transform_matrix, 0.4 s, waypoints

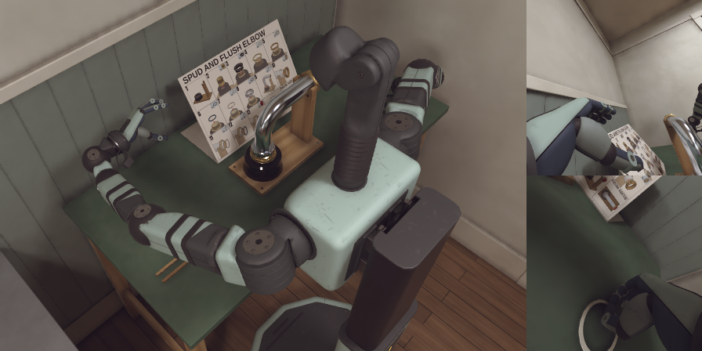R 360 -663 782, -1 1 -100, 100 0 -1, 0, tips 15 32 90, 16 45 91, 5 37 55, -8 34 50. L 600 53 1066, -32 -86 -39, -42 50 -76, 76, tips 13 5 104, 18 -84 106, 3 -83 105, -10 -83 102. Base. Camera -239 533 2013, 43 -44 -79, -72 -70 0
right matrix: 0.003 1.000 -0.011 0.360 1.000 -0.003 0.008 -0.663 0.008 -0.011 -1.000 0.782; gripper: 0.000; thumb: 0.015 0.032 0.090; index: 0.016 0.045 0.091; middle: 0.005 0.037 0.055; ring: -0.008 0.034 0.050
left matrix: -0.846 -0.423 -0.325 0.600 0.082 0.498 -0.863 0.053 0.527 -0.757 -0.387 1.066; gripper: 0.076; thumb: 0.013 0.005 0.104; index: 0.018 -0.084 0.106; middle: 0.003 -0.083 0.105; ring: -0.010 -0.083 0.102
base: 0.000 0.000 0.000

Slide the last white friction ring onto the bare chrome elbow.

right matrix: 0.002 1.000 -0.010 0.361 1.000 -0.002 0.008 -0.662 0.008 -0.010 -1.000 0.807; gripper: 0.001; thumb: 0.016 0.035 0.088; index: 0.017 0.041 0.089; middle: 0.005 0.037 0.054; ring: -0.008 0.035 0.049
left matrix: -0.846 -0.423 -0.325 0.599 0.083 0.497 -0.864 0.054 0.527 -0.758 -0.385 1.067; gripper: 0.077; index: 0.018 -0.083 0.105
